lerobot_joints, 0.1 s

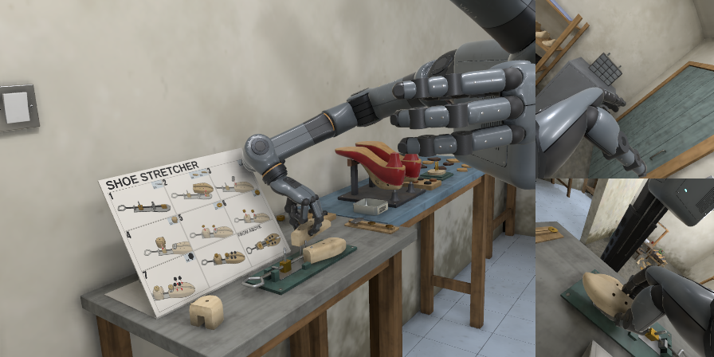R joints 43 67 -57 82 -71 97 54, 433 -273 78, -4 -2 -100, -82 58 2, 28, tips 17 26 123, 26 70 124, 6 69 124, -13 42 57. L joints 131 20 108 144 -45 -112 -35, 375 424 429, 88 -48 -5, -48 -88 1, 96, tips 17 13 122, 29 -106 123, 6 -107 125, -18 -107 121. Torso joints 690. Base. Camera 532 894 465, -1 -98 -22, -100 3 -6
{"right_j1.pos": 42.6, "right_j2.pos": 67.4, "right_j3.pos": -57.4, "right_j4.pos": 81.5, "right_j5.pos": -70.7, "right_j6.pos": 96.6, "right_j7.pos": 54.5, "right_grip.pos": 29, "right_thumb_x.pos": 16.8, "right_thumb_y.pos": 25.7, "right_thumb_z.pos": 123.0, "right_index_x.pos": 25.6, "right_index_y.pos": 70.1, "right_index_z.pos": 124.4, "right_middle_x.pos": 5.6, "right_middle_y.pos": 69.3, "right_middle_z.pos": 124.2, "right_ring_x.pos": -13.5, "right_ring_y.pos": 41.8, "right_ring_z.pos": 56.9, "left_j1.pos": 131.5, "left_j2.pos": 19.9, "left_j3.pos": 107.7, "left_j4.pos": 143.7, "left_j5.pos": -45.3, "left_j6.pos": -111.7, "left_j7.pos": -35.3, "left_grip.pos": 100, "left_thumb_x.pos": 16.9, "left_thumb_y.pos": 12.6, "left_thumb_z.pos": 122.0, "left_index_x.pos": 29.1, "left_index_y.pos": -106.0, "left_index_z.pos": 123.5, "left_middle_x.pos": 5.6, "left_middle_y.pos": -106.9, "left_middle_z.pos": 124.6, "left_ring_x.pos": -18.0, "left_ring_y.pos": -107.0, "left_ring_z.pos": 121.0, "t1.pos": 690.4, "forward.pos": 0.0, "left.pos": 0.0, "turn_left.pos": 0.0}

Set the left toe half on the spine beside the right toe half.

{"right_j1.pos": 42.4, "right_j2.pos": 66.9, "right_j3.pos": -57.6, "right_j4.pos": 81.0, "right_j5.pos": -71.1, "right_j6.pos": 96.3, "right_j7.pos": 54.1, "right_grip.pos": 13, "right_thumb_x.pos": 19.9, "right_thumb_y.pos": 51.6, "right_thumb_z.pos": 114.0, "right_index_x.pos": 24.7, "right_index_y.pos": 55.0, "right_index_z.pos": 120.4, "right_middle_x.pos": 5.6, "right_middle_y.pos": 56.7, "right_middle_z.pos": 119.0, "right_ring_x.pos": -13.2, "right_ring_y.pos": 41.1, "right_ring_z.pos": 57.3, "left_j1.pos": 131.5, "left_j2.pos": 19.8, "left_j3.pos": 107.7, "left_j4.pos": 143.7, "left_j5.pos": -45.3, "left_j6.pos": -111.6, "left_j7.pos": -35.3, "left_grip.pos": 100, "left_thumb_x.pos": 16.8, "left_thumb_y.pos": 12.6, "left_thumb_z.pos": 122.0, "left_index_x.pos": 29.1, "left_index_y.pos": -105.9, "left_index_z.pos": 123.5, "left_middle_x.pos": 5.6, "left_middle_y.pos": -106.9, "left_middle_z.pos": 124.6, "left_ring_x.pos": -18.0, "left_ring_y.pos": -107.0, "left_ring_z.pos": 121.0, "t1.pos": 690.4, "forward.pos": -0.2, "left.pos": 0.0, "turn_left.pos": 0.0}
